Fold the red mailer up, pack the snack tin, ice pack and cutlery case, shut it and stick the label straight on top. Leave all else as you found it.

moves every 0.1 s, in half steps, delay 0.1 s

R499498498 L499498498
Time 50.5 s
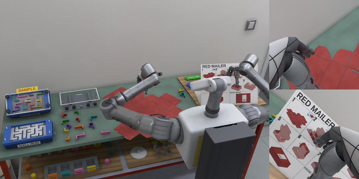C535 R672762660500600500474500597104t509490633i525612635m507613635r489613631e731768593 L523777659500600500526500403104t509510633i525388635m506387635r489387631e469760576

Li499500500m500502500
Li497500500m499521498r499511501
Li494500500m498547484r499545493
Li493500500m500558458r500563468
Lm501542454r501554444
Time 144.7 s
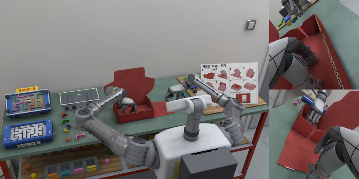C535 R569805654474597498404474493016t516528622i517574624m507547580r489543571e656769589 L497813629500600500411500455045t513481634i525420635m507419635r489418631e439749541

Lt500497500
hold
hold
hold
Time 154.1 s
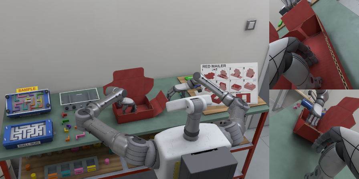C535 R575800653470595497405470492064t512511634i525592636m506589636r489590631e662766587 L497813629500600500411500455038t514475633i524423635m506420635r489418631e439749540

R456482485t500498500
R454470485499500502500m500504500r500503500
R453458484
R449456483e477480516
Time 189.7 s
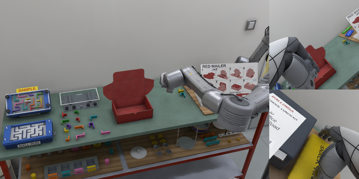C535 R697812750500600500472500596104t506462616i525636618m506637618r489638614e743687701 L547709552498597526508526404000t522453587i519448634m507453580r489457571e590653439

Ri500489508m500489508r500489508
Rt500502501i500500499m500500499r500495504
Rt499506504i500501498m500502497
Rt499506504
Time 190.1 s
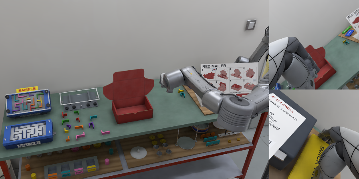C535 R697812750500600500472500596104t506462616i525627626m506626627r489625624e743687701 L547709552498597526508526404000t522453587i519448634m507453580r489457571e590653439

Rt500507504i500497501m500499500r500499501
Rt499505504r500498501
Rt499505503
Rt499504503r500497501
Rt499504502i500498501
Rt499504502
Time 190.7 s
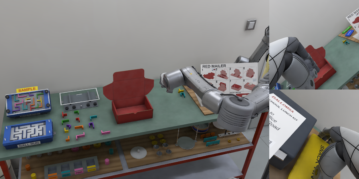C535 R697812750500600500472500596104t506465618i525628624m506629624r488626624e743687701 L547709552498597526508526404000t522453587i519448634m507453580r489457571e590653439

Rt499504502
Rt499504502
Rt499505503
Rt499505503r500498501
Rt499505503
Rt499504503
Rt499504503
Rt499504502
Rt499504502
Rt499504502
Rt499504503
Rt499504503
Rt499504502
R508500498t499504502
R517500499t499504502
R522500499t499504502
R523500498t499504502
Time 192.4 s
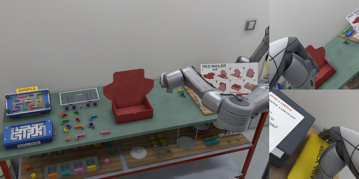C535 R699812750500600500472500596104t506465618i525628624m506629624r488626624e744687701 L547709552498597526508526404000t522453587i519448634m507453580r489457571e590653439

R523500498t499504502
R524500500t499504502e516504492
R524500500t499504502e520508491
R523502498t499503502e518510492
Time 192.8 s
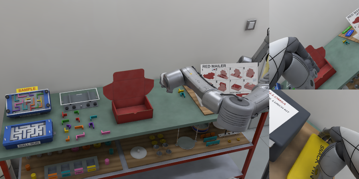C535 R703812750500600500472500596104t506466618i525628624m506629624r488626624e746687700 L547709552498597526508526404000t522453587i519448634m507453580r489457571e590653439

R523502498t499503502e515508493
R522500499t499503502i500497502e515508493
R515500500t499503502e511508495
Rt499503502e505508497
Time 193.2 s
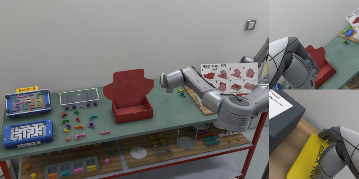C535 R707812750500600500472500596104t506466618i525628624m506629624r489626624e750687698 L547709552498597526508526404000t522453587i519448634m507453580r489457571e590653439

Rt499503502
Rt499503502
Rt499503501
Rt499503501
Rt499503501i500498501
Rt500501501i500499500r500499500
Rt500501500i500501500r500501500
Rt500499499i500501499m500501499r500501499
Rt500499499i500501499m500502499r500501499
Rt500498499i500501499m500502498r500502499
Rt500496497i500503497m500504497r500504497
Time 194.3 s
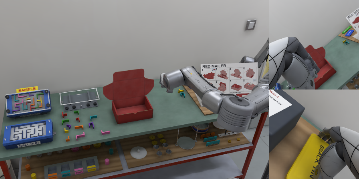C535 R708812750500600500472500596104t506465617i525629623m506629624r489627623e750687698 L547709552498597526508526404000t522453587i519448634m507453580r489457571e590653439

Rt499494496i500508494m500507494r500507494
Ri500507494m500507495r500506494
R501498497t500499499i500505496m500505496r500507493
R501494497t500500499r500506494
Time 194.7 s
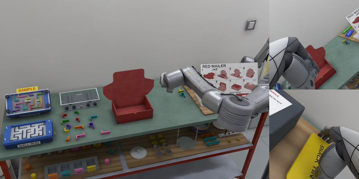C535 R708812751500600500472500596104t506461616i525636618m506636618r488633618e751688698 L547709552498597526508526404000t522453587i519448634m507453580r489457571e590653439

R501470497t500501500e504476500
R501444497500498500500t500501500i499498502m500498502r500498502e512450497
R503430497500486500500t500503502i499495505m500495505r500493507e521444493
R501430497500474500500t501506504i500491507m500492507r500490509e527452487 Le497502503
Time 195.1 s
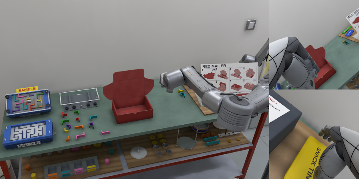C535 R708806751500600500471500596104t506462615i525637617m506638617r488638613e752682698 L547708552498597526508526404000t522453587i519448634m507453580r489457571e590653439

R498448496500466500500t500507508i500489509m500490509r500489509e537478481 Le497504503
R498468496498462501500t501511509i500489508m500489508r500489508
R503480497498462501500t501512507i500489508m500488508r500489507
R509484500500464500500t502512505i500489507m500489507r500489507
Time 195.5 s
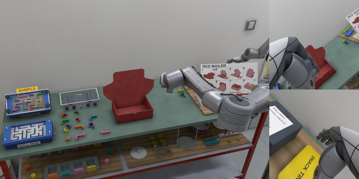C535 R706795750500600500449500586104t506470624i525626627m506627627r488625624e760677693 L547709552498597526508526404000t522453587i519448634m507453580r489457571e590653439

R512488501500466500500m500490506r500495503
R508490498501466502500t501505501i500494503m500495503r500495503
R504492498501464502500t500504502i500496502m500496502r500497501
R503494497501464502500t501506504
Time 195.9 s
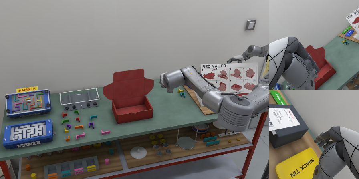C535 R708793750501600500428500569104t508483629i525615634m506614635r489616630e773691683 L547708552498597526508526404000t522453587i519448634m507453580r489457571e590653439

R501496497501464502500t500504503
R501496497500464500500t500504501i500498500
R503498497500464500500t500503501i500499500
R503500497500464500500i500501500
